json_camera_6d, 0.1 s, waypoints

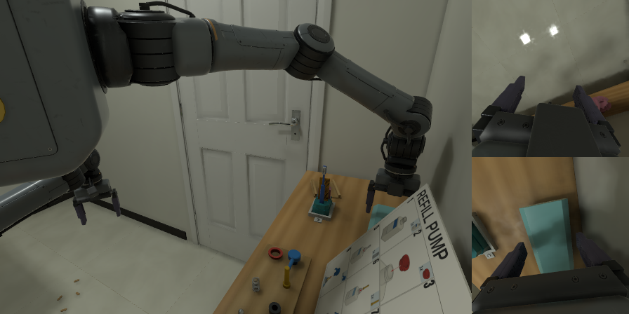R 437 159 661, 5 93 36, 82 17 -55, 94. L -460 201 796, 5 93 36, 92 -18 34, 94. Base. Camera 479, -5 -93 -36
{"right": {"position": [0.437, 0.159, 0.661], "rotation": [0.572, -0.320, 0.755, 0.819, 0.167, -0.549], "gripper": 0.094}, "left": {"position": [-0.460, 0.201, 0.796], "rotation": [-0.386, -0.311, 0.869, 0.921, -0.182, 0.344], "gripper": 0.094}, "base": [0.000, 0.000, 0.000]}

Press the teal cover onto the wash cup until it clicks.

{"right": {"position": [0.439, 0.190, 0.672], "rotation": [0.570, -0.328, 0.753, 0.819, 0.163, -0.550], "gripper": 0.094}, "left": {"position": [-0.460, 0.201, 0.795], "rotation": [-0.386, -0.310, 0.869, 0.921, -0.182, 0.345], "gripper": 0.094}, "base": [0.000, 0.000, 0.000]}
